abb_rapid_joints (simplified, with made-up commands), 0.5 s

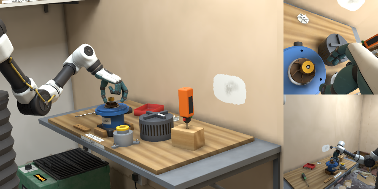R joints 29 1 86 -32 -95 55, 529 -328 176, -1 0 -100, 44 -90 -1, 54, tips 15 12 124, 24 82 126, 6 81 125, -10 40 66, -21 39 60. Torso joints 449. Base. Camera -1123 -1270 640, 87 43 -23, 43 -90 -7
MoveAbsJ [28.7,0.8,85.6,-32.0,-95.2,55.1], v10, fine, tool0;
g_MoveTo 54.4;
Set_thumb [15.3,12.2,124.4];
Set_index [23.7,82.2,125.6];
Set_middle [6.0,80.9,125.2];
Set_ring [-9.6,40.3,66.2];
Set_little [-21.4,39.1,59.7];
Set_torso [449.0];
Set_base [0.0,0.0,0.0];

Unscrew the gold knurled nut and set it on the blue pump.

MoveAbsJ [35.9,-3.5,78.5,-36.1,-95.6,55.6], v150, fine, tool0;
g_MoveTo 39.1;
Set_thumb [15.3,19.4,124.3];
Set_index [23.6,72.5,125.6];
Set_middle [6.0,72.9,125.2];
Set_ring [-9.6,40.4,66.7];
Set_little [-21.3,39.1,59.8];
Set_base [0.0,0.2,0.0];
